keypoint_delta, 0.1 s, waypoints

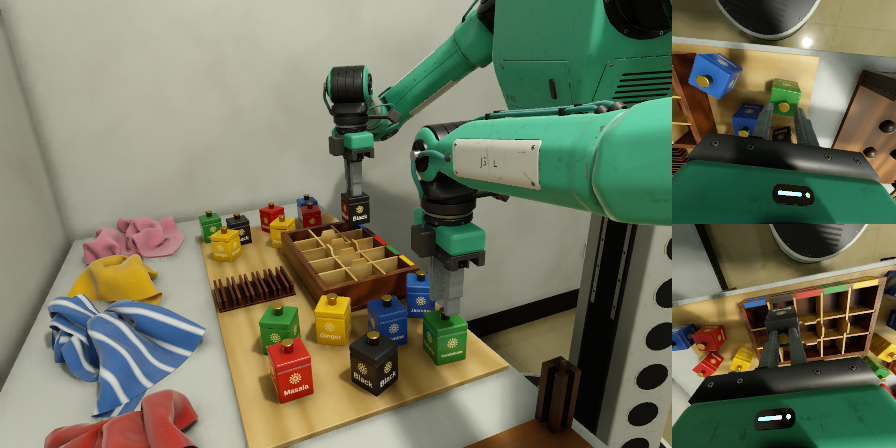R 23 258 883, 0 100 0, 36 0 -93, 15. L 134 324 535, 0 100 1, 27 1 -96, 32. Base. Camera 1187, -2 35 93, 100 6 0

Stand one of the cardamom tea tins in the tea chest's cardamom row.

R500499501506500484495500512 L499518499502500502502500502 B500501500
